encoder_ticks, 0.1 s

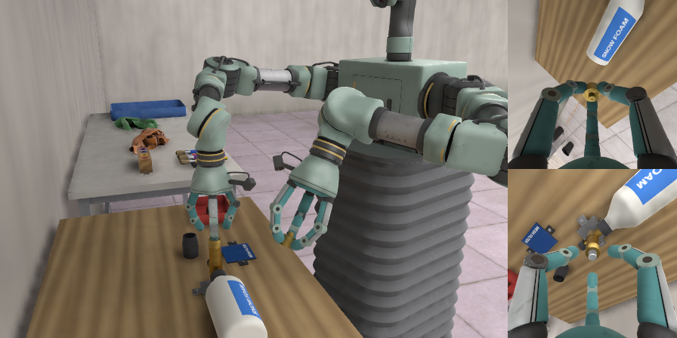R joints 99 11 -109 76 -104 90 -147, 560 -30 1008, 0 0 -100, 100 6 0, 50, tips 0 -32 147, 30 17 146, -29 17 146. L joints 86 49 -81 121 -151 106 -99, 541 222 1081, 50 1 -87, -62 -69 -36, 18, tips 0 17 146, 15 -9 146, -14 -9 146. Torso joints 441. Base. Camera 968 776 1433, -51 -80 -31, -84 54 -1
3172,2171,805,2915,867,3067,372,50,0,-32,147,30,17,146,-29,17,146,3031,2603,1130,3424,329,3255,925,18,0,17,146,15,-9,146,-14,-9,146,441,0,0,2048

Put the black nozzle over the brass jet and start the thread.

3206,2206,808,2947,879,3089,370,57,0,-36,146,33,19,146,-32,19,147,3047,2522,1118,3367,359,3292,927,3,1,1,138,-16,6,124,15,4,126,441,0,0,2048
